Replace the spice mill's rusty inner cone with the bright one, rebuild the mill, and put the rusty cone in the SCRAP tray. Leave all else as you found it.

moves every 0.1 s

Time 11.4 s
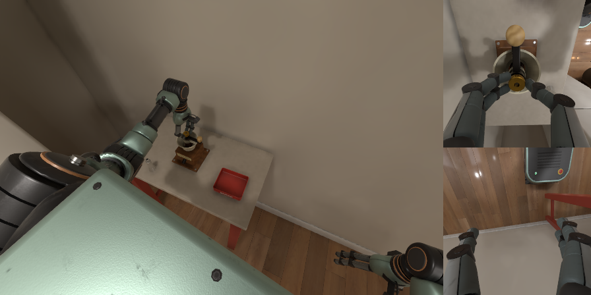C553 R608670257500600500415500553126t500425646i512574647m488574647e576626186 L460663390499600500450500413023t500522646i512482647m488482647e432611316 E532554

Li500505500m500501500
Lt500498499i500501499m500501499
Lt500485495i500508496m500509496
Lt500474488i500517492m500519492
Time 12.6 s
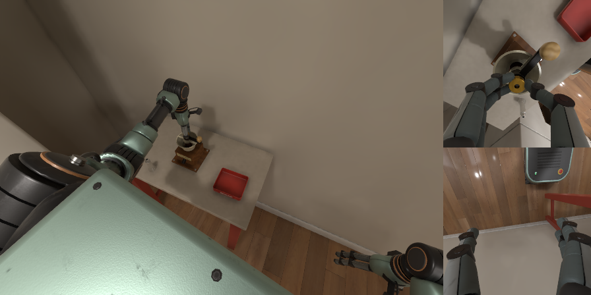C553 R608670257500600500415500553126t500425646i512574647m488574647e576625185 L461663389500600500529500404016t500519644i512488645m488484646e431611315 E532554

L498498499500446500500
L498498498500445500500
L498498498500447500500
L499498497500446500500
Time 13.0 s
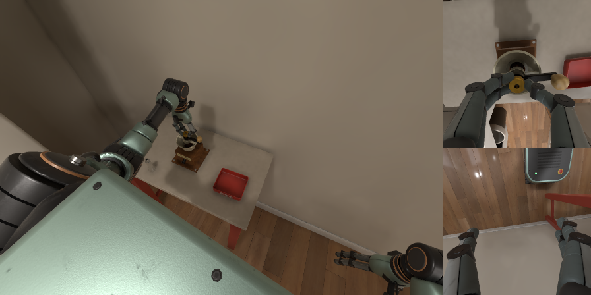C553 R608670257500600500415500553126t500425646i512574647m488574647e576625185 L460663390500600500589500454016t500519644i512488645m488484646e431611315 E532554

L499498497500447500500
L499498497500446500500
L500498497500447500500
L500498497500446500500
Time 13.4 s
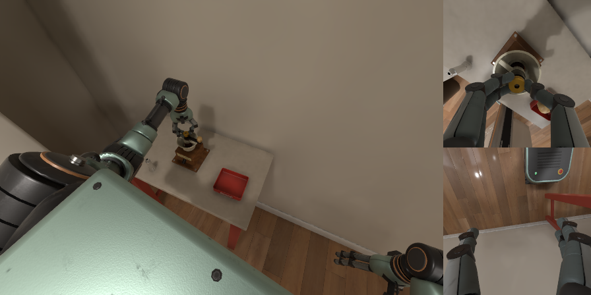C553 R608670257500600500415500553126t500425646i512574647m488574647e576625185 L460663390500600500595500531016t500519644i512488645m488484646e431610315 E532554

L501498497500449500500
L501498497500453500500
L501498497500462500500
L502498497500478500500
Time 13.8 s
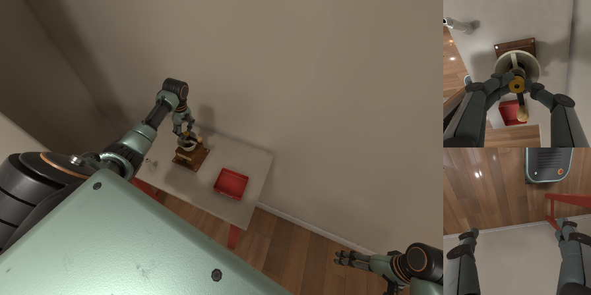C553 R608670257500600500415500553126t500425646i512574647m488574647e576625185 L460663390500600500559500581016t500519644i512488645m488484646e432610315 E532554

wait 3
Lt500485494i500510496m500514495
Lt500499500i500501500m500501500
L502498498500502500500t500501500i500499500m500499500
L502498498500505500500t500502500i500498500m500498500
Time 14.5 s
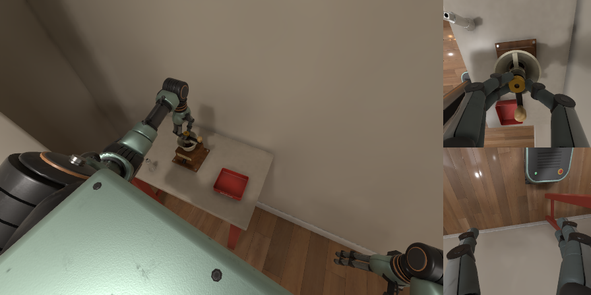C553 R608670257500600500415500553126t500425646i512574647m488574647e576625185 L460663390499600500557501582020t500521645i512486646m488482647e432610316 E532554

L502499498500518499500t500503499i500497499m500497499
L502499498500533499500
L501499498500545500500t500502500m500498500
L500498498500552500500t500499500
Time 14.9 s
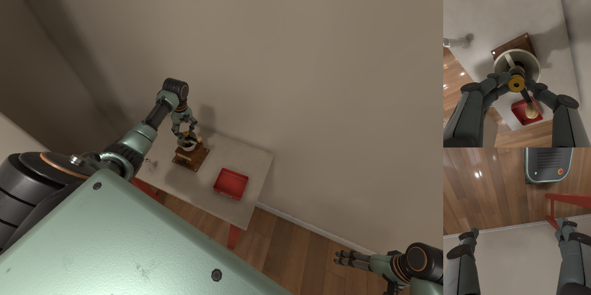C553 R608670257500600500415500553126t500425646i512574647m488574647e576626185 L460663390500600500580500559025t500523644i512482646m488480646e432611316 E532554

L500498498500555500500t500498500
L500499499500555500500
L500499499500556500500
L500499499500555500500
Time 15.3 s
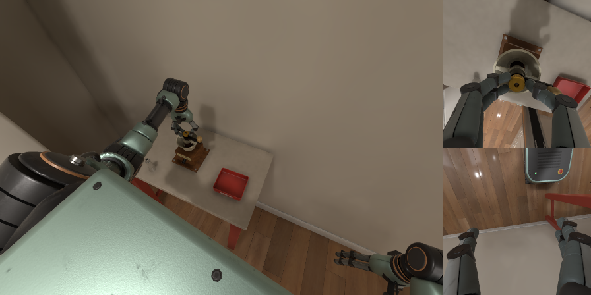C553 R608670257500600500415500553126t500425646i512574647m488574647e576626185 L460663390499600500599500483024t500522644i512482645m488479646e432611316 E532554

L499499499500556500500
L499499498500555500500
L499499498500555500500
L500499499500554500500
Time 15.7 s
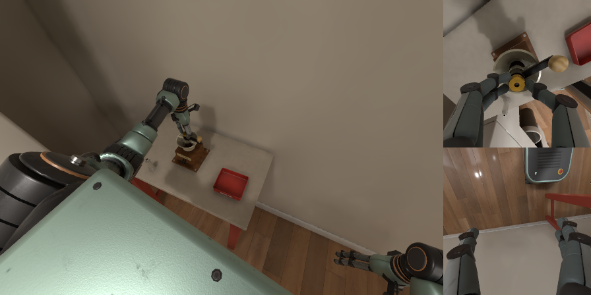C553 R608670257500600500415500553126t500425646i512574647m488574647e576626185 L460663389499600500545500411024t500522644i512482645m488479646e431611315 E532554

L500499499500555500500
L500499499499554500500
L499499499499555500500
L500499499500556500500
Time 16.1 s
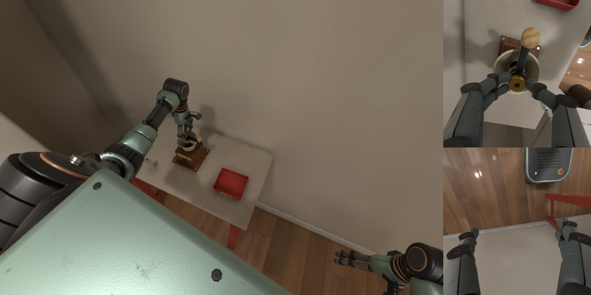C553 R608670257500600500415500553126t500425646i512574647m488574647e576626185 L460663389499600500465499406024t500522644i512482645m488479646e432611316 E532554

L500499499500555499500t500499500
L500499499500556500500
L499498500500554500500
L500499499500556500500
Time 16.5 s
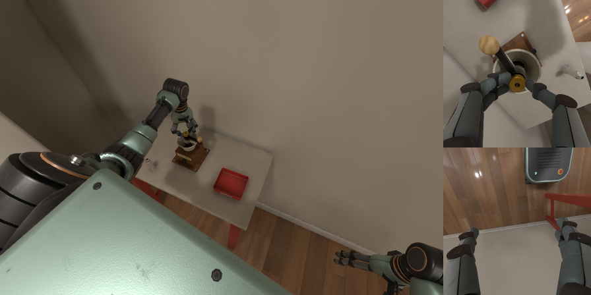C553 R608670257500600500415500553126t500425646i512574647m488574647e576626185 L460663390499600500412500452024t500522644i512482645m488479646e431611316 E532554

L500499499500555500500
L500499499500555500500
L500498499500555500500
L500499499500556500500t500498500
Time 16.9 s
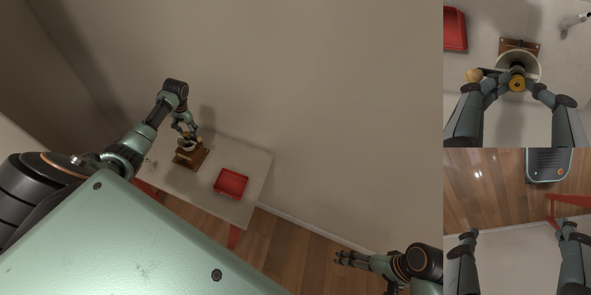C553 R608670257500600500415500553126t500425646i512574647m488574647e576626185 L460663390500600500409500542024t500522644i512482645m488479646e431611316 E532554

L500499499500555500500
L500499499500555500500
L500499499500555500500i500501500
L500499499500554500500t500499499
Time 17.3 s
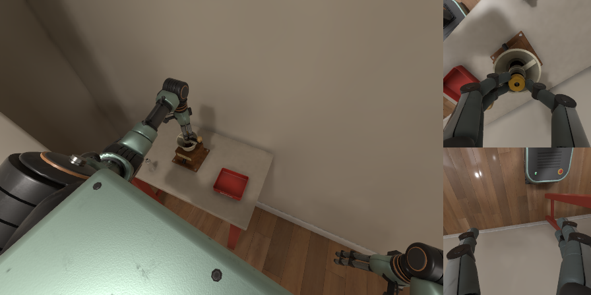C553 R608670257500600500415500553126t500425646i512574647m488574647e576626185 L460663390500600500468500595024t500521645i512482645m488479646e431611316 E532554

L500499499500549500500
L500498498500540500500
L500498498500523500500i500502500
hold
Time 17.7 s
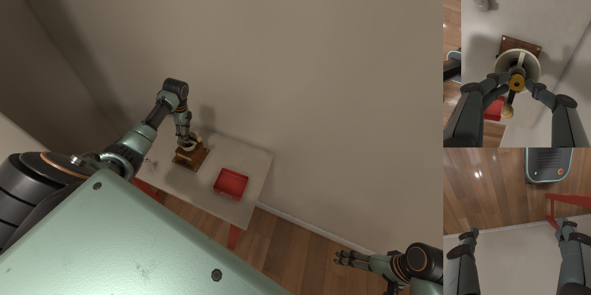C553 R608670257500600500415500553126t500425646i512574647m488574647e576626185 L460663389500600500522500597024t500522644i512481646m488479646e431611315 E532554

hold
L500499499
Lt500502501i500499501m500504500
Lt500503501
L500499499500499500500i500499500m500504500
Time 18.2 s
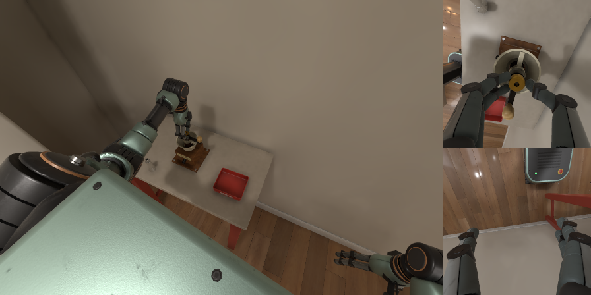C553 R608670257500600500415500553126t500425646i512574647m488574647e576626185 L460663390500600500525500597024t500522645i512481646m488480646e431611316 E532554

L500499499500498500500i500499500m500505500
L500499499500498500500
L500499499500498500500t500491498i500507498m500506498
Lt500481493i500515495m500513494
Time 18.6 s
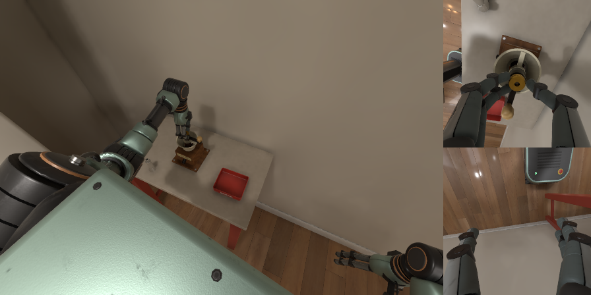C553 R608670257500600500415500553126t500425646i512574647m488574647e576626185 L460663390500600500522501597023t500523645i512481646m488484647e432611316 E532554

L499499499500499500500t500474489i500521492m500519491
L499498499500496500500t500482493i500515495m500514494
L499498499501483500500t500486494i500513495m500512495
L499498499501468500500
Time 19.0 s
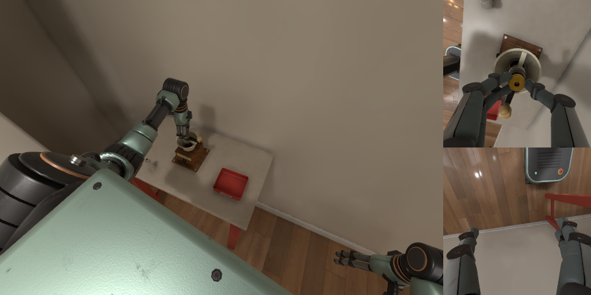C553 R608670257500600500415500553126t500425646i512574647m488574647e576625185 L460663389500600500511500599018t500520644i512483646m488485646e431611315 E532554

L499498499500456500500
L499498499500449500500
L500498499500447500500t500484493
L500498499500446500500t500485494m500511496
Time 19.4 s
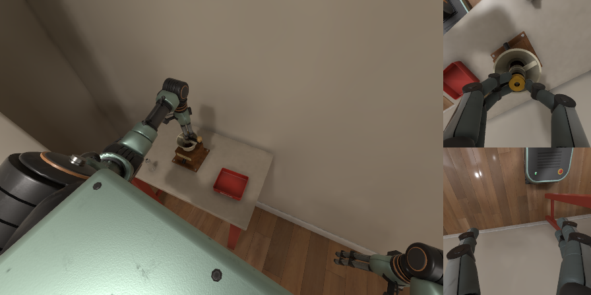C553 R608670257500600500415500553126t500425646i512574647m488574647e576625185 L460663389500600500443500582018t500520644i512484646m488485646e431611315 E532554

L500498498500445500500
L500498498501445500500
L500498498501445500500
L500498498500445500500
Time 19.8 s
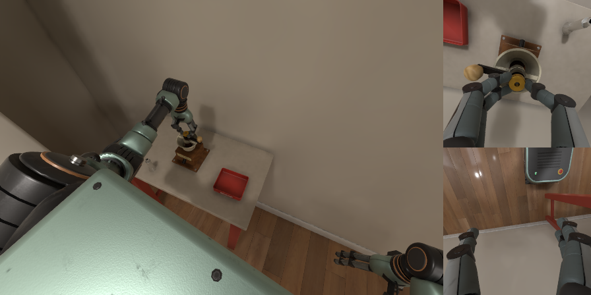C553 R608670257500600500415500553126t500425646i512574647m488574647e576625185 L460663389500600500401500514018t500520644i512484646m488485646e431611315 E532554

L500498498500445500500
L500498498500444500500
L500498498500445500500
L501498498500445500500
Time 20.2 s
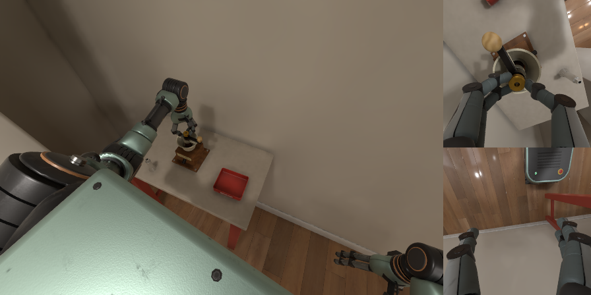C553 R608670257500600500415500553126t500425646i512574647m488574647e576625185 L460663389500600500416500445018t500520644i512484646m488485646e431610315 E532554

L501498498500446500500
L501498499500446500500t500484493i500514495m500512495
L501498499500444500500t500481492i500516494m500515494
L501498499501444500500t500482492i500515494m500513494
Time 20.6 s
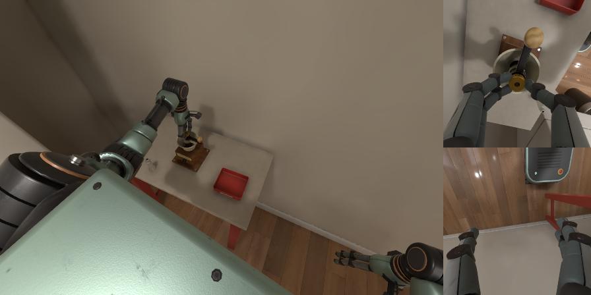C553 R608670257500600500415500553126t500425646i512574647m488574647e576626185 L460663389500600499482499402018t500520644i512484646m488485646e432610316 E532554

L501498499501445500500t500481492m500514495
L501498499500445500500t500479490i500517492m500516493
L501498499500445500500t500477489i500518492m500517493
L501498500500446500500
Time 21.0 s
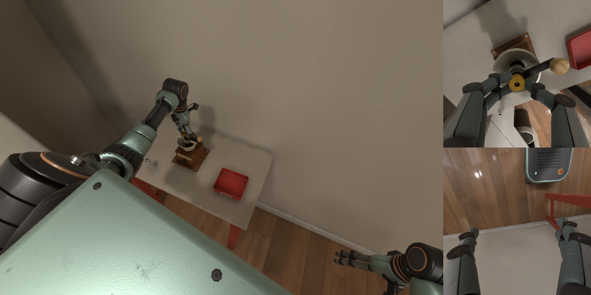C553 R608670257500600500415500553126t500425646i512574647m488574647e576626185 L460663389500600500560500420018t500520644i512484645m488486646e431611316 E532554

L501498500500446500500t500478490
L501498500501445500500
L500498500501445500500
L500498500500445500500
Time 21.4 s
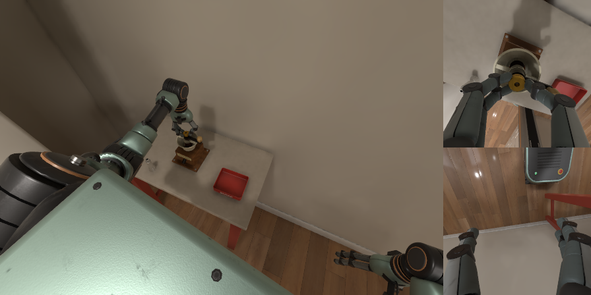C553 R608670257500600500415500553126t500425646i512574647m488574647e576626186 L460663389500600500599500489017t500519644i512484645m488486646e431611316 E532554

L500498500500445500500
L500498500500446500500
L500498500501452500500
L500498500501460501500
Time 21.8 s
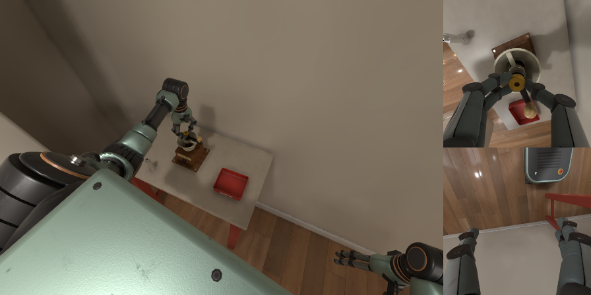C553 R608670257500600500415500553126t500425646i512574647m488574647e576626185 L460663389500600500572500570017t500519644i512484645m488486646e431611316 E532554

L499498500500478500500
L499498499500491500500
hold
hold
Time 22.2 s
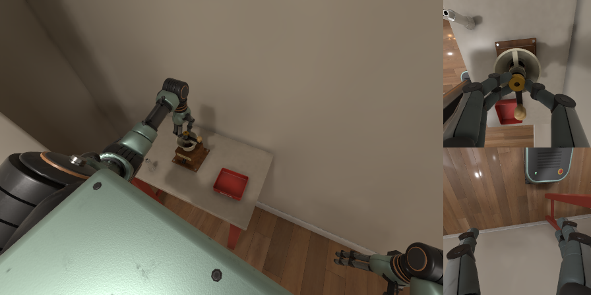C553 R608670257500600500415500553126t500425646i512574647m488574647e576626185 L460663389500600500556500583017t500519644i512484645m488486646e431611315 E532554

L499498499500501500500t500485494i500513495m500511496
L499498499500502500500t500495499i500504499m500504499
L499498499500502500500t500501500i500499500m500499500
L499498500500504500500t500502500i500498500m500498500
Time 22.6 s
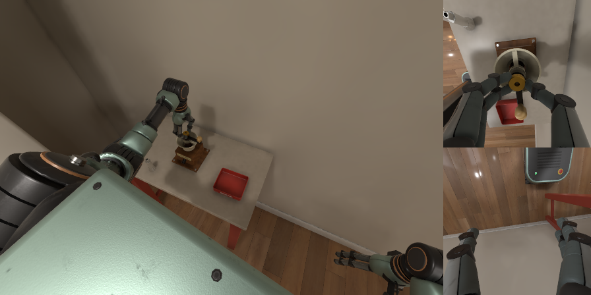C553 R608670257500600500415500553126t500425646i512574647m488574647e576626185 L460663389500600500557500582020t500521645i512483646m488485646e431611316 E532554

L499499500500517500500t500502500i500498500m500497500
L500499499500532500500
L500499499500545500500m500500499
L500499499500551500500t500499499
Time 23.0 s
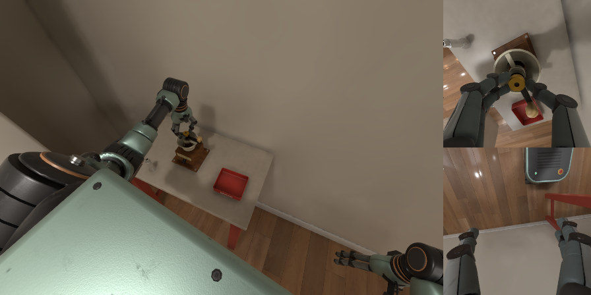C553 R608670257500600500415500553126t500425646i512574647m488574647e576626185 L460663390499600500581501559024t500523645i512481646m488482646e432611316 E532554

L500499499500555499500
L500499498500554499500t500498500
L500499498500556500500t500499500
L499499499500555500500
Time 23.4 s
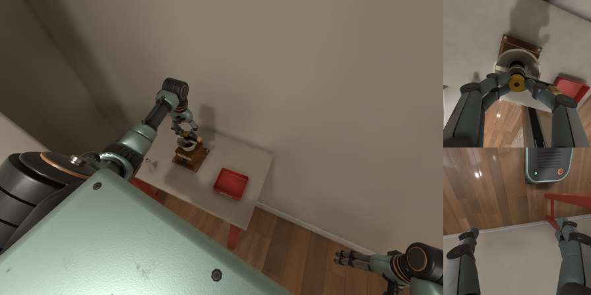C553 R608670257500600500415500553126t500425646i512574647m488574647e576626185 L460663389500600500599500483023t500522644i512481646m488482646e431611316 E532554

L500499499500556500500
L500499499500555500500
L500499499500556500500
L499499499500556500500t500499500
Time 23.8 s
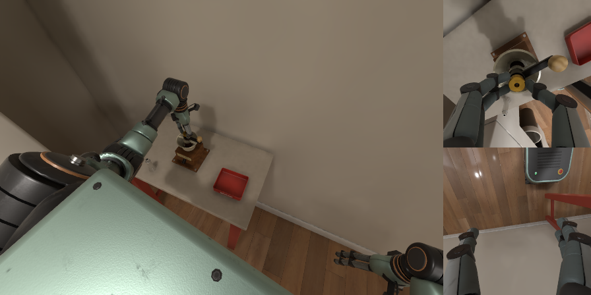C553 R608670257500600500415500553126t500425646i512574647m488574647e576626185 L460663389500600500545500410023t500522644i512481646m488482646e431611316 E532554

L500499499500554500500
L500499499500555500500
L500499499500555500500t500498499
L499499499500555500500
